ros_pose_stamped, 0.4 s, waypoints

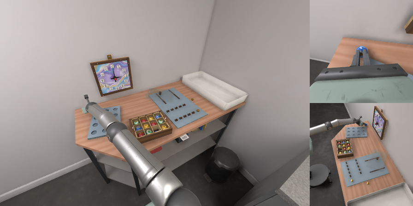R 935 234 51, 81 20 -55, 25 -97 2, 8. Camera 8 109 704, 69 -37 -62, -47 -88 0
pose: {position: {x: 0.9345, y: 0.2339, z: 0.0512}, orientation: {x: -0.872, y: -0.114, z: -0.472, w: 0.052}}
gripper: {position: 0.0084}

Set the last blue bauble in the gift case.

pose: {position: {x: 0.9345, y: 0.2339, z: 0.0672}, orientation: {x: -0.872, y: -0.114, z: -0.473, w: 0.053}}
gripper: {position: 0.0074}
